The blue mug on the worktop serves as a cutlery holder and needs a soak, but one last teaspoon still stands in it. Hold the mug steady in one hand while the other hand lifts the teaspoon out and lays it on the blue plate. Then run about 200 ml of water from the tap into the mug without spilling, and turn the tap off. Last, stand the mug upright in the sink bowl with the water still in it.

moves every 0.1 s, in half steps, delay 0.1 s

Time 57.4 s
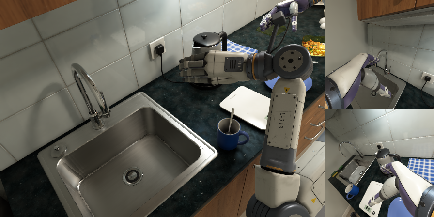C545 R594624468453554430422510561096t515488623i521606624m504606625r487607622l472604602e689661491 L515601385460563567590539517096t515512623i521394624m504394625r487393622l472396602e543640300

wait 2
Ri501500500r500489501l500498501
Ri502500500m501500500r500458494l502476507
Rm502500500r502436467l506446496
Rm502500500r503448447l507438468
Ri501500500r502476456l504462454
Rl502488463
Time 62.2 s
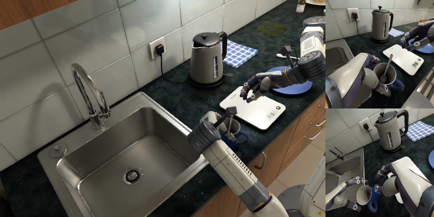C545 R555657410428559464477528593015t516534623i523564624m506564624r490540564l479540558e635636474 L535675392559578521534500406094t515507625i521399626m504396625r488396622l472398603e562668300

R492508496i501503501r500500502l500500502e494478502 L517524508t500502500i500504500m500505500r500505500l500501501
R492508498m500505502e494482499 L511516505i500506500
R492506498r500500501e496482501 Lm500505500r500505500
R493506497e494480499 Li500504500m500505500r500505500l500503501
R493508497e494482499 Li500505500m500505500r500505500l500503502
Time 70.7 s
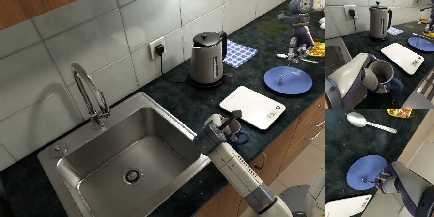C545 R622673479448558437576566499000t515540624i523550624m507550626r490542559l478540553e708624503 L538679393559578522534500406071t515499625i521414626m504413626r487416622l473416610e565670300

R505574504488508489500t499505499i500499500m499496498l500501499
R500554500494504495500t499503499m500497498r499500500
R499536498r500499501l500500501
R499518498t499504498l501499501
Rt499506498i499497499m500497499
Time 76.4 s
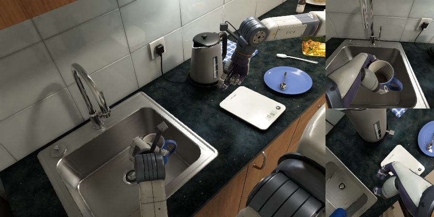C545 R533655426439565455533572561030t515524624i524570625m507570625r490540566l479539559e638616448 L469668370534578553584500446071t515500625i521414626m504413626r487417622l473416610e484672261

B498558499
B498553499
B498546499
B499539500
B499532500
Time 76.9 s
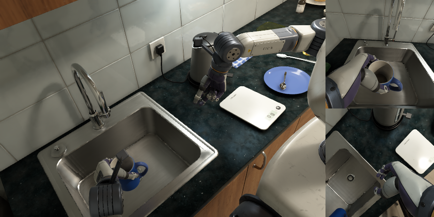C545 R511655408439565456533572561030t515524624i524570625m507570625r490540566l479539559e615616429 L447668352535578553584500446071t515500625i521414626m504413626r487417622l473416610e461672242

B499525500
B500516499
B500507500
hold
hold
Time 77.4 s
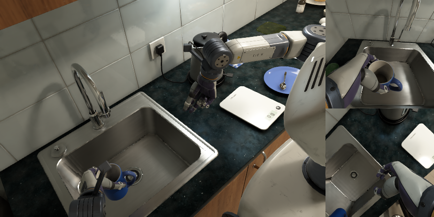C545 R503655402439565456533572561030t515524624i524570625m507570625r490540566l479539559e606616421 L439668346535578553584499446071t515500625i521414626m504413626r487417622l473416610e452672235

hold
Lt499473500
hold
hold
hold
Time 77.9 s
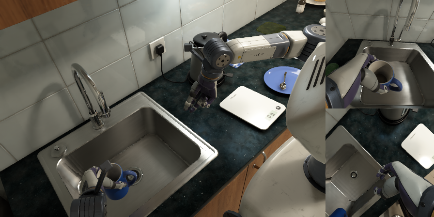C545 R504655402439565455533572561030t515524624i524570625m507570625r490540566l479539559e606616421 L440668346534578552584500446071t514500625i521414626m504413626r487417622l473416610e452672235

R487500509505498504500 L501500519
R468500517510494508500 L499504537
R446502527516490513500 L495506549
R431502534521488517500 L493506553
R425502539524486518500 L494504555
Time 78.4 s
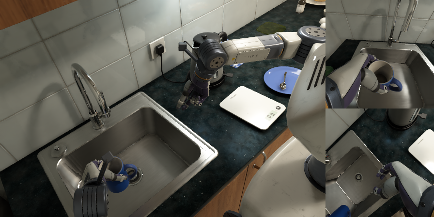C545 R495655407436565458524569568030t515524624i524570625m507570625r490540566l479539559e602617422 L439669354535578552584499446071t514500625i521414626m504413626r487417622l473416610e450673242

R419502541525484519500 L495504554
R419502541526486521500 L497504553
R417502542526486521500 L498506554
R418502543528486520500 L497506555501498502500
R418502543528486520500 L495504554
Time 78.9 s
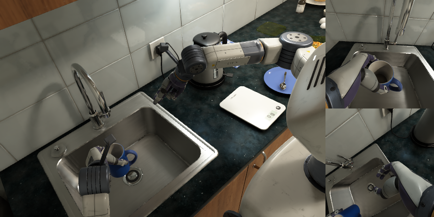C545 R473656418431562463503553585030t515524624i524570625m507570625r490540566l479539559e590620422 L438671369534578552584499445071t514500625i521414626m504413626r487417622l473416610e448676257

R417502542527486523500 L495504554
R417502542527486523500e450512490 L495504554
R420502542526486521500 L497506553
R418500543526486521500 L497504553
R420504542526486521500 L495504547
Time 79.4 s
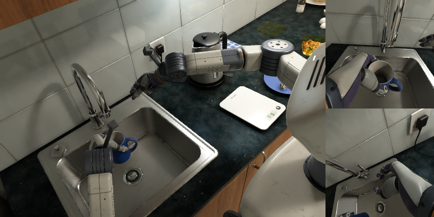C545 R451656429425558467482530594030t515524624i524570625m507570625r490540566l479539559e576624419 L437673384534578553584500446071t514500625i521414626m504413626r487417622l473416610e448678272

R418502543526486521500 L497502538
R422502541525486519500 L497500521t501473501m501510499
R428502537522488519500 L500500507
R444500528517492515500
R463500520514494510500
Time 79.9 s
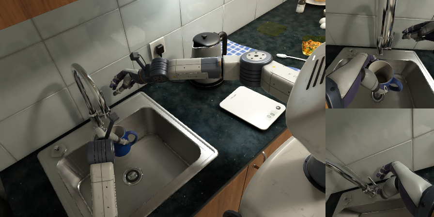C545 R431657440420552469466506594030t515524624i524570625m507570625r490540566l479539559e560628413 L436673391534578553584500446071t514500625i521414626m504413626r487417622l473416610e449678280

R482498512
R495498506502500503500
hold
hold
R489504495
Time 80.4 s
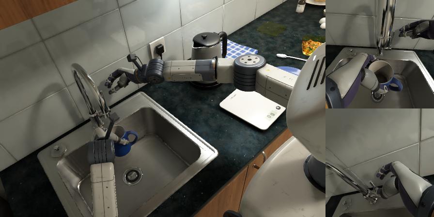C545 R427657442419550469464500593030t515524624i524570625m507570625r490540566l479539559e554629409 L436673391534578553584500446071t514500625i521414626m504413626r487417622l473416610e449678279

R479510490t500503500i500497500m500497500
R471514486t501507499i500498500l500501500
R471516486t500503500i500497500
R475514488t501508498i500497499m500497499r500500499
R480510492t502517495i499492498m499492497r500500497l501500498
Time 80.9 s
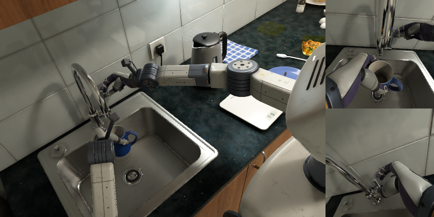C545 R421660439419550469464500593023t515529624i524567625m507567625r490540566l478539559e548630405 L436673391534578553584500446071t514500625i521414626m504413626r487417622l473416610e449678279

Rt500501500i500500501m500499500r499500500l501500500
R497502499t500505499i500497500m500497499r500501499l500500499
Rt499488503i501504501m500505502r500500502l500500502
R500500500t499497502i500497500m500498501
Rt499493502i500498501m500498502
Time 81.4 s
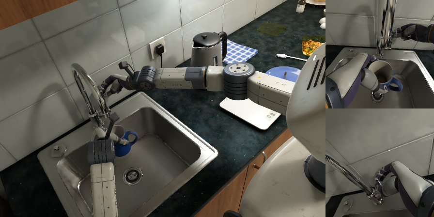C545 R419661438419550469464500593017t515532623i524564625m506564624r490540565l479539559e544631403 L436673391534578553584500446071t514500625i521414626m504413626r487417622l473416610e449678279

Rt500498501
Ri500496500m500496500
Rt500501500i500497500m500498500
Rt501510498i500496499m500496499r500500499l500500499
Rt502522493i499492497m499491496r500500497l500500497
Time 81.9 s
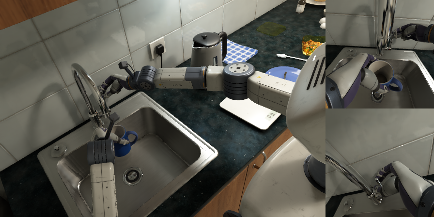C545 R419661438419550469465500593015t515529625i524559625m506560625r490540566l479539560e544631403 L436673391534578553584500446071t514500625i521414626m504413626r487417622l473416610e449678279

Rt503530487i498487494m499486493
Rt503526488i497487495m499487493r500500497l501500497
Rt503526488i497486495m500486493r500500497l501501498
Ri497486494r500500497l501501498
Rr500500497l500500498
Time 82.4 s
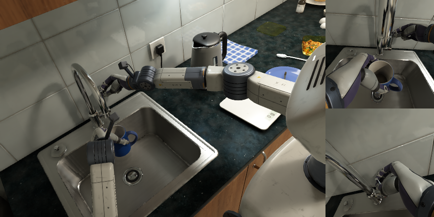C545 R419661438419550469465500594004t515538623i523557625m507558624r490540562l479540556e544631403 L436673391534578553584500446071t514500625i521414626m504413626r487417622l473416610e449678279

Rt503523490i498488495m498488494r500500497l500500498
Rt502520491i498490496m498489495l500500498
Rt502519492i498491496m498490495r500501498l500501498
R502500499501500502500t502517494i498492497m499491496l500501498
R509502492506500505500t502516494r500501498
R514504481511500509500r499501499
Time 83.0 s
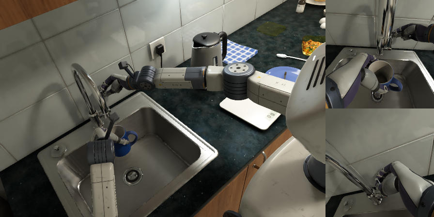C545 R419661438419550470465499593005t515538623i523557625m506558624r491540558l479541552e545631403 L436673391534578553584500446071t514500625i521414626m504413626r487417622l473416610e449678279

R518506473515500512500t502514494m499491496r499501499l500501499
R520508472516500513500
R516508474513498513500
R514508481511498509500t502516494i499490496m500489495r500502499
R509504489507500507500
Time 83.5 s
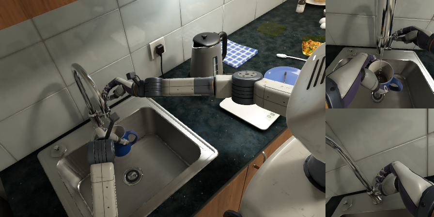C545 R423662434414545476465484592005t515538623i523558625m506559625r490541556l478542551e553642405 L436673391534578553584500446071t514500625i521414626m504413626r487417622l473416610e449678279

Rt503517493m499488495
hold
hold
Lt502472500i499520498
Rt503516494m500489495
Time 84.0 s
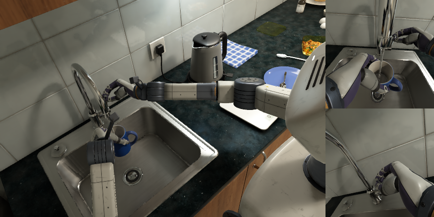C545 R423662433413544478466480592005t515538623i524557625m506559625r490543556l478542551e555646405 L436674391534578553584500446071t514500625i521414626m504413626r487417622l473416610e449678279

hold
hold
hold
hold
hold
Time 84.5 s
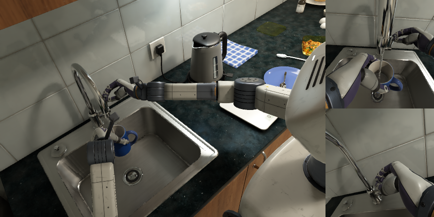C545 R423662433413544478466480592005t515538623i524557625m506559625r490543556l478542551e555646405 L436674391534578553584500446071t515499625i521414626m504413626r487417622l473416610e449678279

Rt503515494i498492497m499490495
hold
Lt499472500
hold
Rt504516494
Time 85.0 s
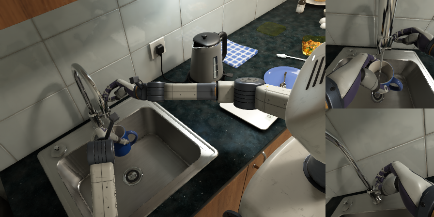C545 R423662433413544478466480592005t515538623i523557625m506559625r490543556l478542551e555646405 L436674391534578553584500446071t515499625i521414626m504413626r487417622l473416610e449678279

hold
hold
hold
hold
hold
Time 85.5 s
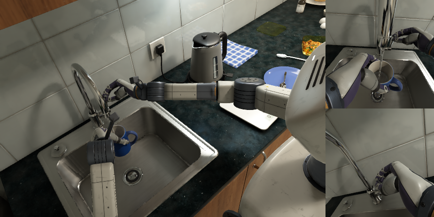C545 R423662433413544478466480592005t515538623i523557625m506558624r490543556l478542551e555646405 L436674391534578553584500446071t515499625i521414626m504413626r487417622l473416610e449678279

hold
hold
hold
hold
hold
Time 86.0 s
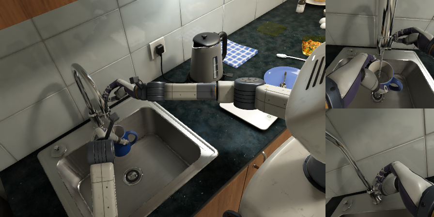C545 R423662433413544478466480592005t515538623i523557625m506558624r490543556l478542551e555646405 L436674391534578553584500446071t515499625i521414626m504413626r487417622l473416610e449678279

hold
hold
hold
hold
hold
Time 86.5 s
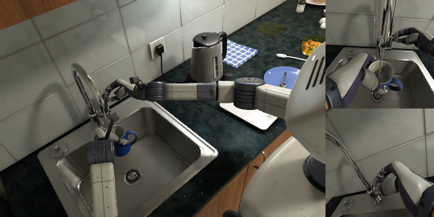C545 R423662433413544478466480592005t515538623i523557625m506558624r490543556l478542551e555647405 L436674391534578553584500446071t515499625i521414626m504413626r487417622l473416610e449678279

hold
hold
hold
hold
hold
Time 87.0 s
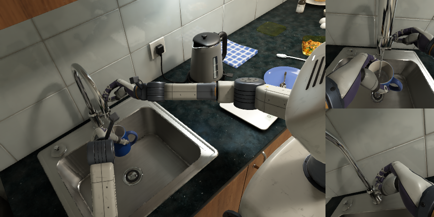C545 R423662433413544478466480592005t515538623i523557625m506558624r490543556l478542551e555647405 L436674391534578553584500446071t515499625i521414626m504413626r487417622l473416610e449678279

hold
hold
Ri498491496m500490496
hold
hold
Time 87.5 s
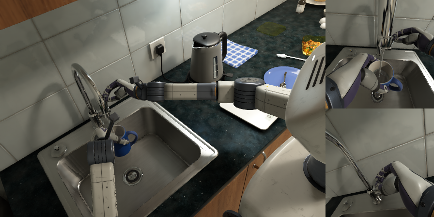C545 R423662433413544478466480592005t515538623i523557625m506558624r490543556l478542551e555647405 L436674391534578553584500446071t515499625i521414626m504413626r487417622l473416610e449678279

hold
hold
Rt503517493i499490496
hold
hold
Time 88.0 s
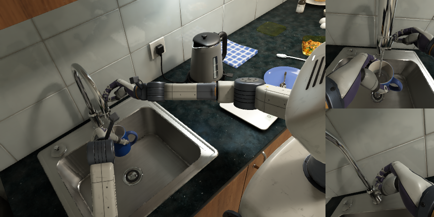C545 R423662433413544478466480592005t515538623i523557624m506559625r490543556l478542551e555646405 L436674391534578553584500446071t515499625i521414626m504413626r487417622l473416610e449678279

R502500496
hold
hold
hold
hold
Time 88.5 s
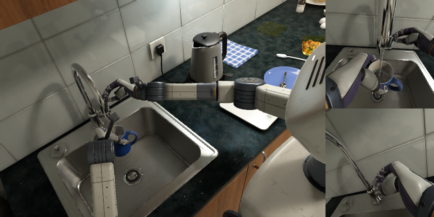C545 R423662433413544478466480592005t515538623i524557624m506559625r490543556l478542551e555647405 L436674391534578553584500446071t514499625i521414626m504413626r487417622l473416610e449678279

hold
hold
hold
hold
R501500497499500498500
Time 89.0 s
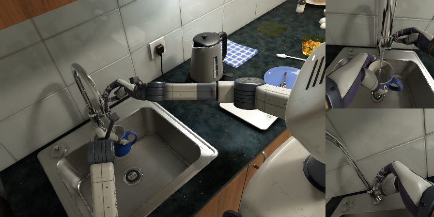C545 R423662433413544478466480592005t515538623i524557624m506559625r490543556l478542551e555647405 L436674391534578553584500446071t514499625i521414626m504413626r487417622l473416610e449678279

R493498504490498492500
R484494516482498488500
R481494522481500486500t504518493i498493497
R480496523484502487500t505520492 L497498499
R482496524487502487500e457450483
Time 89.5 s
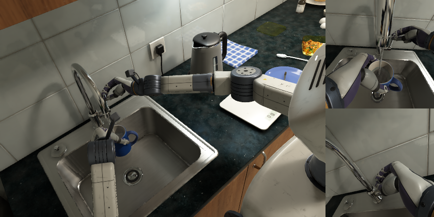C545 R421661435416547473465491593005t515536623i523555624m506557624r490543556l478542551e550635406 L437673391533578553584500446071t514499625i521414626m504413626r487417622l473416610e449678279

R482496524487502487500e457472471
R485498520488500489500e460490466
R489498512491500494500t503520492i499491497e472498473
R492500510495500496500i499494498m500495498e481500479
R494500509497500499500
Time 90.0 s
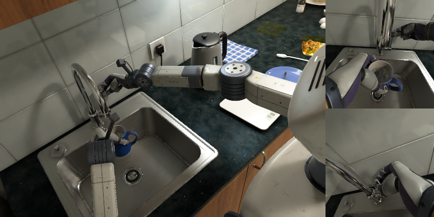C545 R418661439421552467464505593005t516534624i523554623m506555623r490543556l478542551e541628400 L436673390533578553584500446071t514499625i521414626m504413626r487417622l473416610e449678279

Ri500498499m500497499
R498500508t503521492
Rt502521492i500501500
Rt501518493i500499500m500497499
Le479480487
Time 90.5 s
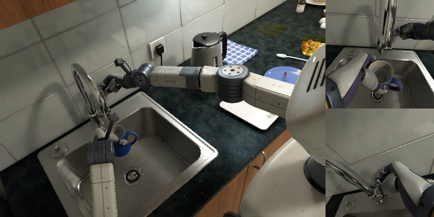C545 R417661439421552466464506593002t516536623i523551622m506555624r490543556l478542551e539629398 L436673390534578553584500446071t514499625i521414626m504413626r487417622l473416610e449678279

Le460460476
Rt501517494 Le453450474
Rt501515494m499497499 Le455450477
Ri500501500 Le462452480
Rt501515495m500498499
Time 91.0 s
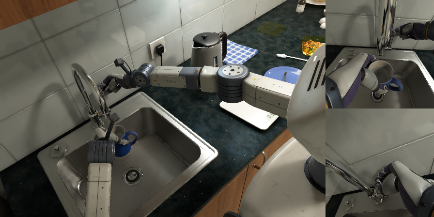C545 R417661438421551466464506593002t516536623i523551622m506556624r490543556l478542551e539628398 L436673390533578553584500446071t514499625i521414626m504413626r487417622l473416610e440669275

Rm500498499
Rt501516494
Rm500497499
hold
Rt500512496m500498499 L499500503
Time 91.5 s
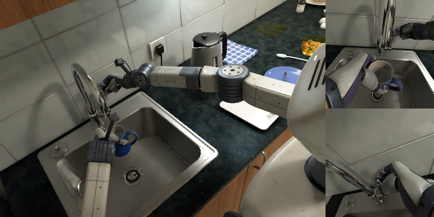C545 R417661438421551466464506593002t516536623i523551622m506556624r490543556l478542551e539628398 L436673390534578553584500446071t514499625i521414626m504413626r487417622l473416610e438665273

R507500510t500504499m500499500 L505514511500506500500e498498501
R508500509501502502500t500499500i500501500m500501500 L515534522500516500500e501502504
R507500507504502502500t500497500i500503500m500503500 L522554533500526500500
R509500503504500502500t500496500i500506501m500505500 L530566540500534500500
R509498499505500504500t498491500i501512502m500511501r500498504l501498502 L534574542500538500500
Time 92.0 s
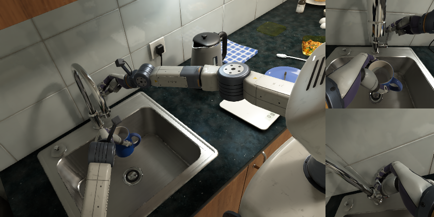C545 R417661439420551468465504593007t517532624i523553622m506557624r490543556l478542551e540628400 L439680394539578549578500437071t514499625i521414626m504413626r487417622l473416610e438666275

R511498498t498490500i501512502m500510501r500499504l501497504 L532576544500538500500
R517490500t498493500i501510502r500498507l500499504 L532578544500538500500
R529482507501500502500t499497500i500507501m500505500r500500504l500499503 L532576544500538500500
R547474512503500501500t500488500i500517501m500515500r500500504 L535576544500538500500
R563470511t500479500i500524500m500523500r500500502l500500502 L535574544500536500500
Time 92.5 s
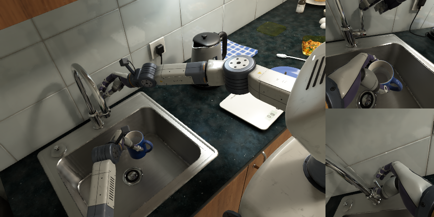C545 R421659440419550469465501594031t515522624i524568625m506569625r490541562l478540555e547625405 L448702406554578532551500414071t514499625i521414626m504413626r487417622l473416610e442669287

R577472499503504493500r500500502l500500502 L527568533500528500500
R586476485502508489500t500489500r500500502 L517560522501518502500
R592478476504510488500l501500502 L508544509501510502500
R595480472504510485500r500499501 L503530501
R594482470505512482500r500499501 L499514498
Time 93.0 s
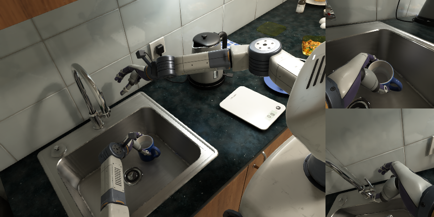C545 R442653439421556475470500596074t515502624i524591625m506591625r490541565l478539558e569620417 L454719413560578519530500405071t514499625i521414626m504413626r487417622l473416610e451672301

R592484472505512482500l500500501
R589486474503510483500
R581488477502508484500
R561492480501506487500
R540496487500504490500
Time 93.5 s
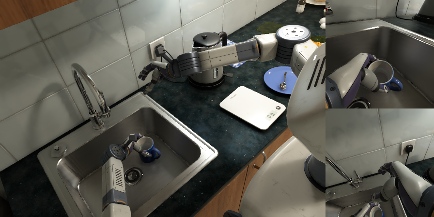C545 R466649433428567486481500598074t515502624i524591625m506592625r490540566l479539559e588614421 L454721413560578519530500405071t514499625i521414626m504413626r487417622l473416610e452672302

R518500495501502494500
R506500498
hold
hold
L500502500t500479501i500515499m500507499r501504500
